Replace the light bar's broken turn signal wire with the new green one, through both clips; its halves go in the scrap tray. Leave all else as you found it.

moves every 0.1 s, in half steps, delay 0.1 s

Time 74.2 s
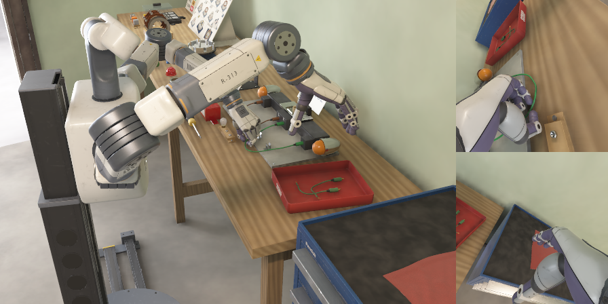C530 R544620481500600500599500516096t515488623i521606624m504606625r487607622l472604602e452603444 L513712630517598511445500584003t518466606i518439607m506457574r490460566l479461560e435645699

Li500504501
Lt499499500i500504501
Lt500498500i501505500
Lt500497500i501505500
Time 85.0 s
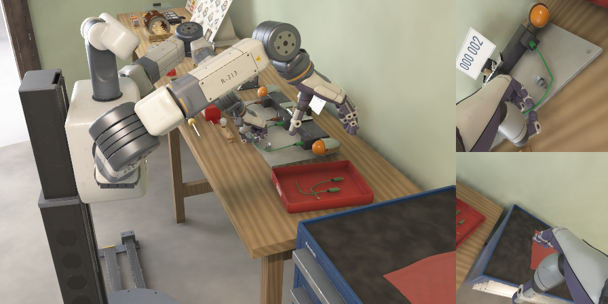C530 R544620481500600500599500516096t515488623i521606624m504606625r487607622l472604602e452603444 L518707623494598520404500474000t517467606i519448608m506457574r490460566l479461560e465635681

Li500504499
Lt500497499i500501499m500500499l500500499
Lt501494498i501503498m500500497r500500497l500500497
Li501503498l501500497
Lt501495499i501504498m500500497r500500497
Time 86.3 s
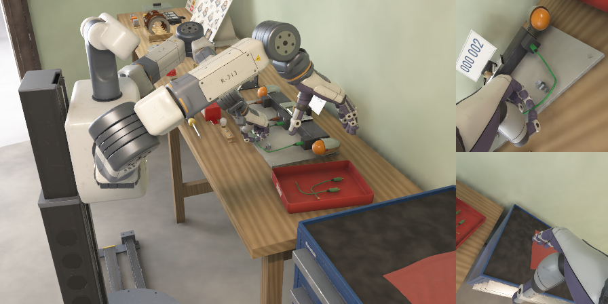C530 R544620481500600500599500516096t515488623i521606624m504606625r487607622l472604602e452603444 L521706622495598520403500474000t517465606i519450608m507456565r490460558l479460553e467635680

L540482443500500500500r500499499l500499499e546484448
L542488448500494500500m500499499e546488446
L539500465498488499500r499499499e538498455
L533514480498486499500r499499499e530508464
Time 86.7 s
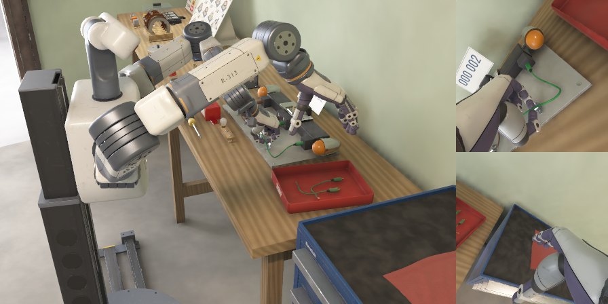C530 R544620481500600500599500516096t515488623i521606624m504606625r487607622l472604602e452603444 L529703613494598521403500475000t517465606i519450608m507455563r490459557l478459551e475633671

L521522487498490499500r499498499
L512528484i501506496
L506528485
L504526486t502494497
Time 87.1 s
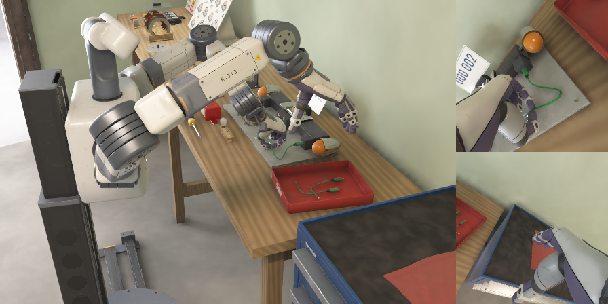C530 R544620482500600500599500516096t515488623i521606624m504606625r487607622l472604602e452603445 L533707611493598519405499468000t516465607i519450608m507455563r490457556l478458551e479635666

hold
L503506490
hold
hold
L501502494502500501500t504497499i500501499m500500501r500500501
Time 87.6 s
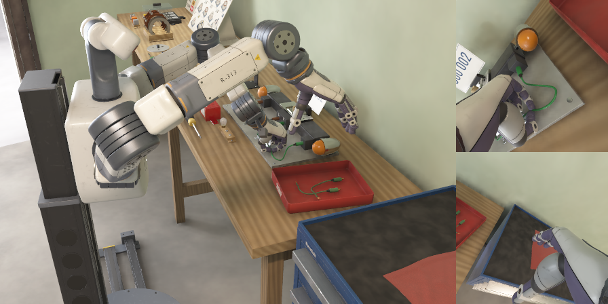C530 R544620482500600500599500516096t515488623i521606624m504606625r487607622l472604602e452603444 L533710610494598519405500468000t513465606i520452606m507455563r489457556l478458551e480637666

L500502496t503507504i498488503m500499503l501501503
L499502497t503516504i496473504m500501508r500501505l501503505
L500502500t501520503i496470504m500501509r500502505l500502504
L497504505t500519501i497474501r500501504l500501503
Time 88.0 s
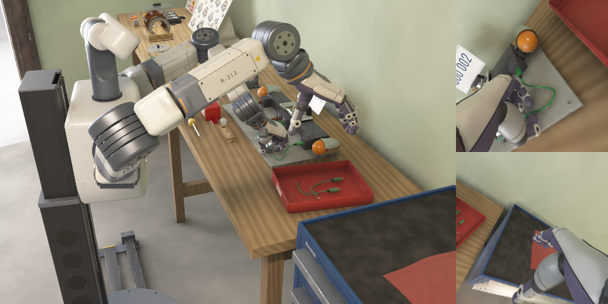C530 R544620481500600500599500516096t515488623i521606624m504606625r487607622l472604602e452603444 L534709610494598520405500468013t515473609i517436609m507456568r490458559l479460555e480637665

L497504510t501515500i498481500m500500504
L497490510t501510499i498487500r500500502l501500502
L499472506r500500502
L497442505500502500500t500501500i500500501r500500502l501500502e481468512
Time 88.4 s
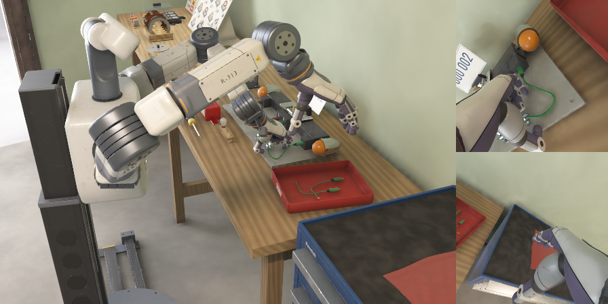C530 R544620481500600500599500516096t515488623i521606624m504606625r487607622l472604602e452603444 L533708611493598520405500468043t516492609i514412609m507456574r490459563l478461557e480636666

L488426512500504500500t500496501i501507501r500500502l500500502e470458520
L471434538500514500500t500495501i501508501
L450458566500524500500r500501501
L438480587500532500500r500501501
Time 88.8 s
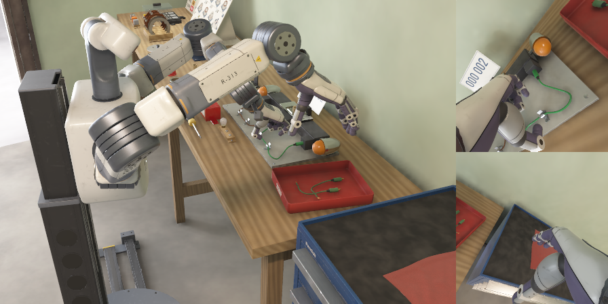C530 R544620481500600500599500516096t515488623i521606624m504606625r487607622l472604602e452603444 L530697615494598520404500474036t516488610i515418611m507456574r490459565l478461559e474630670

L433490591500534500500
L437496584500530500500e381526588
L444498572500526500500e386526572
L460498553499520502500
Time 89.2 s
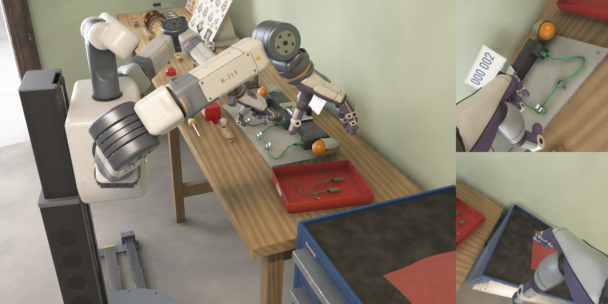C530 R544620482500600500599500516096t515488623i521606624m504606625r487607622l472604602e452603444 L518694631499598521400500494035t516487610i515419611m507456574r490459566l478461560e453634689

L473498538499514502500
L488500521
hold
L500500500
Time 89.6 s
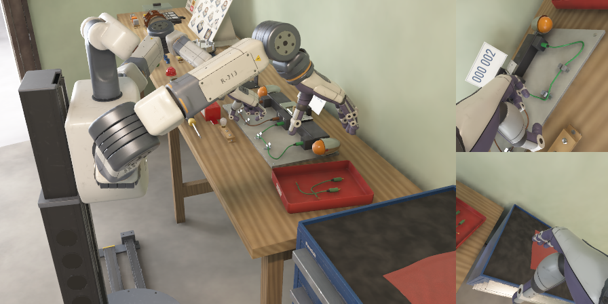C530 R544620481500600500599500516096t515488623i521606624m504606625r487607622l472604602e452603444 L514694638500598520400500502035t516487610i515419611m507456574r490460566l478461560e440638696

hold
hold
L508506491500494500500t502488497i502512497
L519512479500488500500
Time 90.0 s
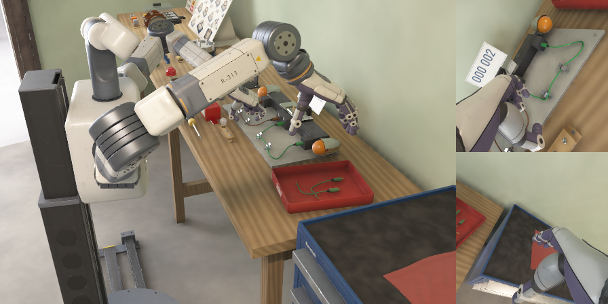C530 R544620481500600500599500516096t515488623i521606624m504606625r487607622l472604602e452603444 L514694638500598520400500502034t516487610i515420611m507456574r490460566l478461560e440638696

L535520460502478501500t501489497
L546526448500468500500t501492499i501506500
L554530439500462500500i500505500
L556534440501462498500t500496500i500505500
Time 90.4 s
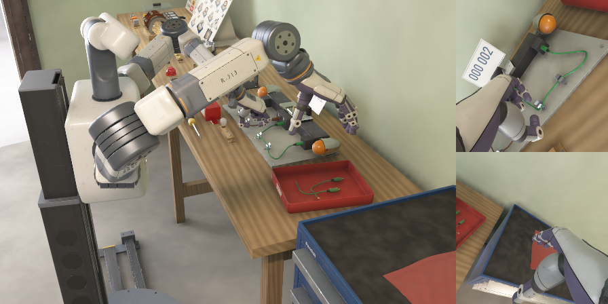C530 R544620481500600500599500516096t515488623i521606624m504606625r487607622l472604602e452603444 L520698630497598520401499486013t517473607i517433608m507456574r490460566l478461560e452635690

L545538450501470498500t500501500e590500430
L529544466500478500500t500500499e561504447
L514542485500488500500t500501500e535514472
L505534496t500497498i501505498m500500499l501500499e518518489
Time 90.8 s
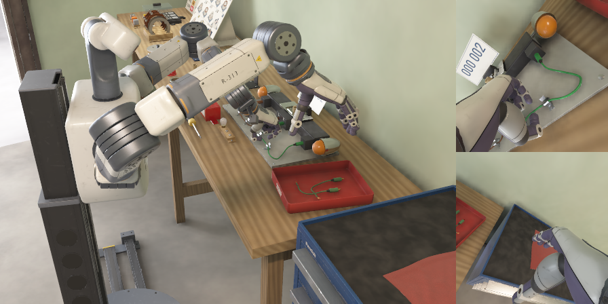C530 R545620481500600500599500516096t515488623i521606624m504606625r487607622l472604602e452603444 L528706622493598520405500468010t518471606i518436608m507456574r490460566l478461560e470635677

L500522500t500498500i500501500m500500501l501500500e505510499
Lt500496499i500503499m499500500l501500499e500500500
Lt500500501i500498501m500500501l500500501
hold
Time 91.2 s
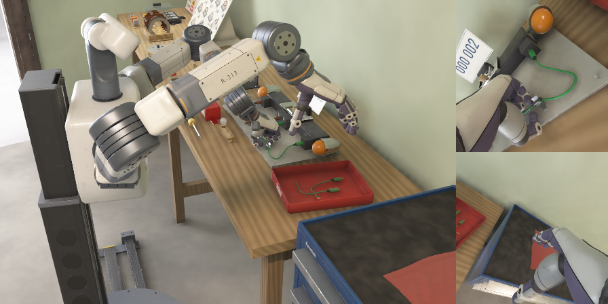C530 R544620481500600500599500516096t515488623i521606624m504606625r487607622l472604602e452603444 L528709621493598520406500467006t518468606i518439607m506456574r490460566l479461559e472637675

hold
Lt500496500i500505500
Lt500495500
Li500505500
Li501505500
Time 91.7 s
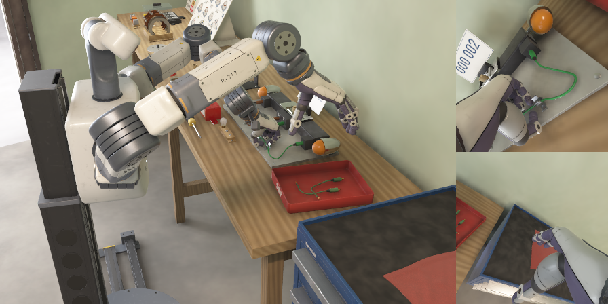C530 R544620481500600500599500516096t515488623i521606624m504606625r487607622l472604602e452603444 L528709621493598520406500467003t518466606i518441608m507456574r490460566l479461560e472637675

Lt500499500i501505500
Lt500503500i501505500
Lt500501499i500502499l500500499
Lt500497498i500504498m500500498r500500498l500500498
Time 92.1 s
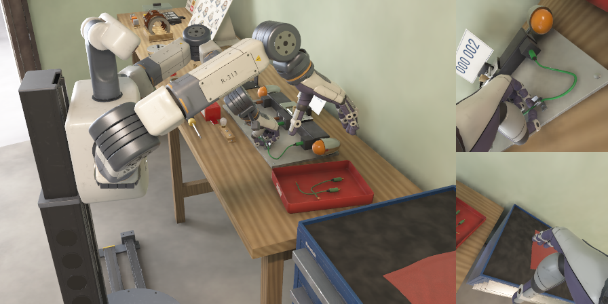C530 R544620481500600500599500516096t515488623i521606624m504606625r487607622l472604602e452603444 L528709621493598520406500467000t518464606i519447608m507456574r490460566l479461560e472637675

Lt501494498i501504497m500500497r500500497l501500497
Lm500500497r500500497
Lm500500497r500500497l501499497
Li500504498m500500497r500500497
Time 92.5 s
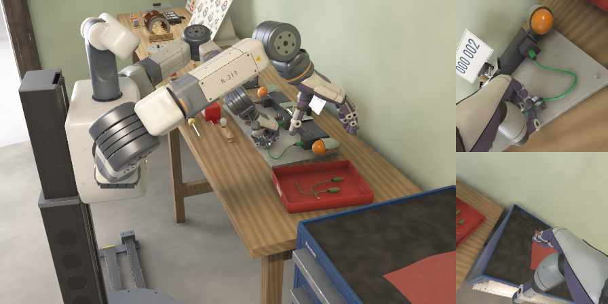C530 R544620481500600500599500516096t515488623i521606624m504606625r487607622l472604602e452603444 L528709621493598520406500467000t518463605i520448607m507456572r490460563l479461557e472637675

Lt500496499m500500497l501499498
Lm500500497r500499497l500500498
Lm500500497l500500498
L497500501m500500497r500499497l500500498
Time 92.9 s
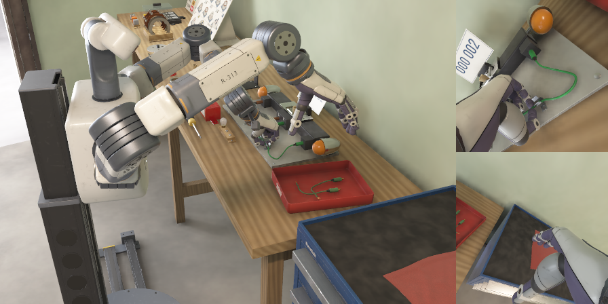C530 R544620481500600500599500516096t515488623i521606624m504606625r487607622l472604602e452603444 L528709621493598520406500467000t517463606i519448608m507456568r490459560l479460554e472637675

L485496505500504500500m500500497l500499498
L469494510500508500500m500500497r500499498
L455494513500510500500t501496498m500499498l500499499
L449496516500510500500r500499499l500499499
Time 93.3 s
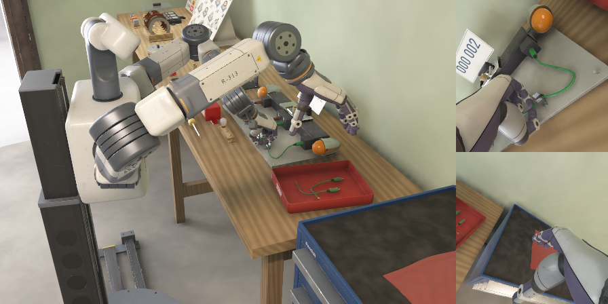C530 R545620481500600500599500516096t515488623i521606624m504606625r487607622l472604602e452603444 L526709622493598520405500469000t517463606i519448608m507456564r490458557l478459552e470636677

L447496520500508500500
L447498523
L458498533500498500500
L470494543500494500500
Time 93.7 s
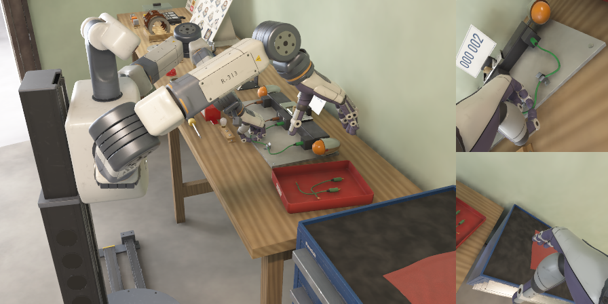C530 R544620481500600500599500516096t515488623i521606624m504606625r487607622l472604602e452603444 L516708626495598520403500474000t517463606i519448608m507455563r490458556l478458551e463637684

L487484546500490500500e459496527
L500476539501492503500e467486518
L519474532
L533476526502498501500
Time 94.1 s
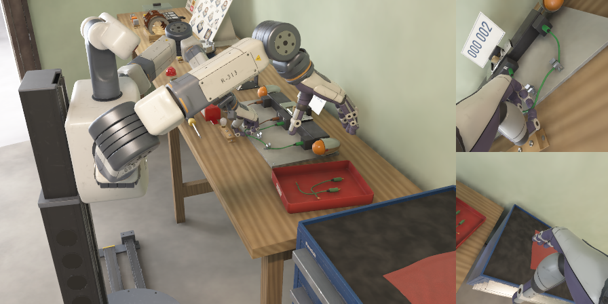C530 R544620482500600500599500516096t515488623i521606624m504606625r487607622l472604602e452603444 L512706633494598520405500469000t517463606i519448608m507455563r490458556l478458551e455637689

L542484527
L544494528
L535508527
L522518522
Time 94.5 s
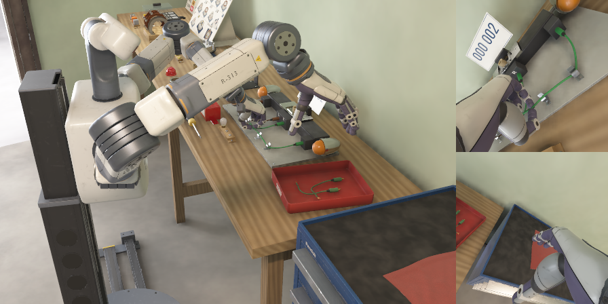C530 R544620481500600500599500516096t515488623i521606624m504606625r487607622l472604602e452603444 L518702638493598520405500469000t517463606i519448608m507455563r490458556l478458551e453636689

L509528517
L500530512
L498528508
L497524505
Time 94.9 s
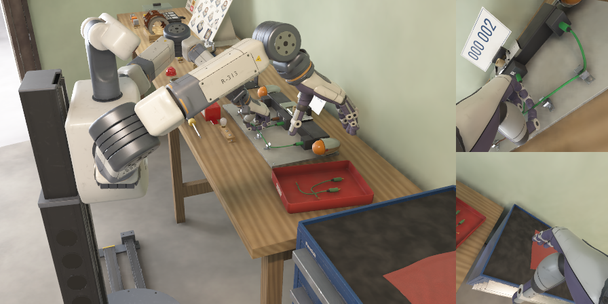C530 R544620481500600500599500516096t515488623i521606624m504606625r487607622l472604602e452603444 L522707642493598520405500469000t518463606i519448608m507455563r490458556l478458551e453639690

L500518504
hold
hold
hold
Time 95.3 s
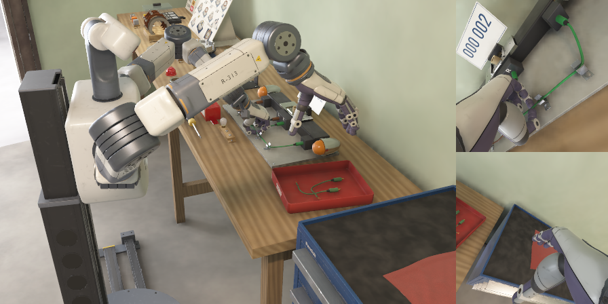C530 R544620481500600500599500516096t515488623i521606624m504606625r487607622l472604602e452603444 L522710642493598520405500469000t518463605i519448607m507455563r490458556l478458551e454640690

L499500502t500497499i500502498
L497500501t500503501i499494500m500501505r500502502l500500502
L498500499498500499500t499510501i498486501m499501509r500502507l501503505
Lt499513503i498484501m499501506r500502509l501503507
L499498497t499511502i498488500
Lt500505500i499492500m500500502r500499503l500500504
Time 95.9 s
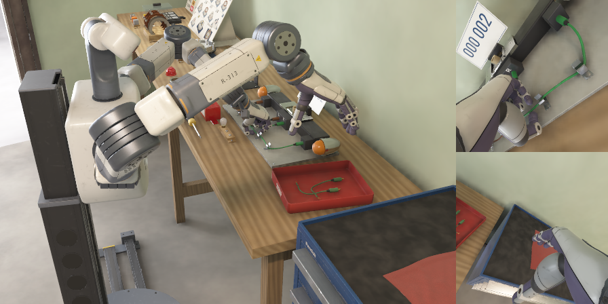C530 R544620481500600500599500516096t515488623i521606624m504606625r487607622l472604602e452603444 L522710642494598520405500469006t517468606i518439608m506456570r490460561l478460555e453641690

Lt500502499i499497500m500500504r500500501
L501500498i500499500r500500501
Li500501500
hold
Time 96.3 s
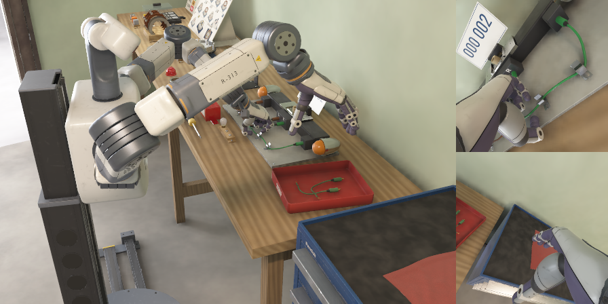C530 R544620481500600500599500516096t515488623i521606624m504606625r487607622l472604602e452603444 L522710642494598520405500469018t517476607i517429608m506457573r490460566l478461560e454641690

Li500501500
L500490500e499488497
L500474500
L498448499
L496426500
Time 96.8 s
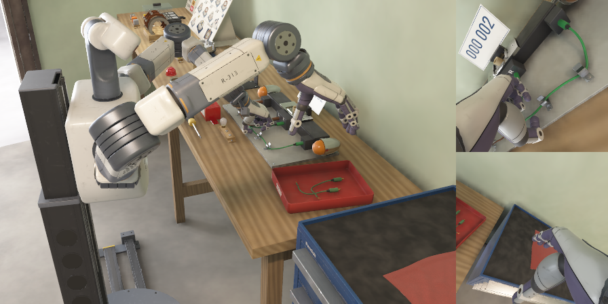C530 R544620481500600500599500516096t515488623i521606624m504606625r487607622l472604602e452603444 L522707642494598520405500469018t517476607i517430608m506456574r490460566l478461560e453639690

L478410499500506500500
L452410495500512500500
L423420492500520500500e428480525
L407432492500524500500
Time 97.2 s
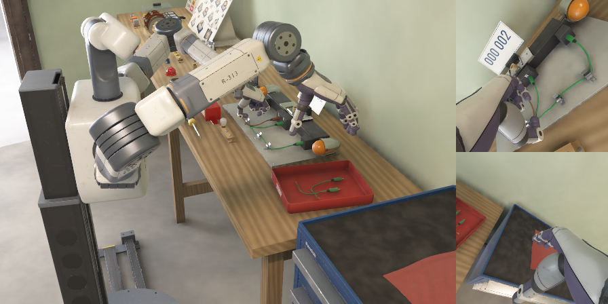C530 R545620481500600500599500516096t515488623i521606624m504606625r487607622l472604602e452603444 L518693641495598520404500472018t517476607i517430608m506456574r490460566l478461560e447635692

L403442492501524503500
L410450491501524503500
L426460492499520502500
L447472495499514502500
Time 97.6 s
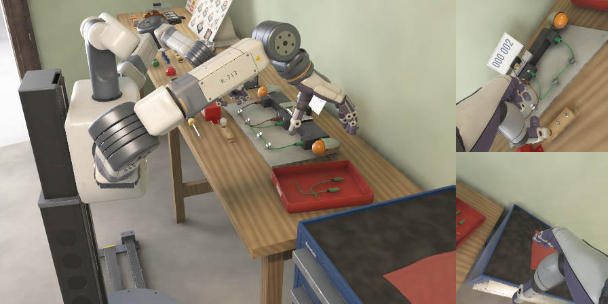C530 R544620481500600500599500516096t515488623i521606624m504606625r487607622l472604602e452603444 L499680640498598521401500489018t517476607i517430608m506456574r490460566l478461560e432634697

L467482497499508502500
hold
hold
hold
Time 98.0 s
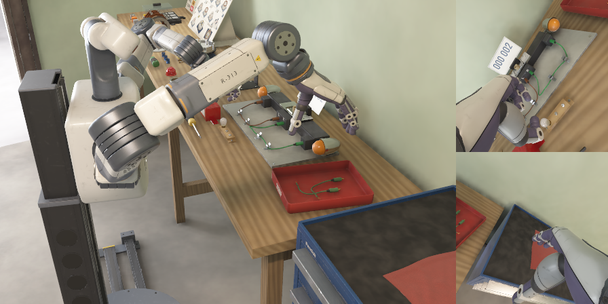C530 R544620481500600500599500516096t515488623i521606624m504606625r487607622l472604602e452603444 L493677639499598521400500494018t517476607i517430608m506456574r490460566l478461560e426636699

L500500500
hold
hold
hold
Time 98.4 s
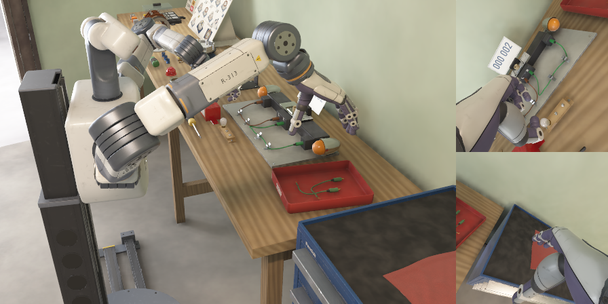C530 R544620481500600500599500516096t515488623i521606624m504606625r487607622l472604602e452603444 L493677639498598520400500494018t517476607i517430608m506456574r490460566l478461560e426636699

hold
hold
hold
hold
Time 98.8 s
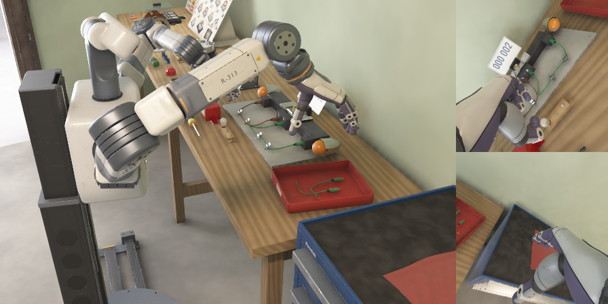C530 R544620481500600500599500516096t515488623i521606624m504606625r487607622l472604602e452603444 L493677639498598520400500494018t517476607i517430608m506456574r490460566l478461560e426636699

done
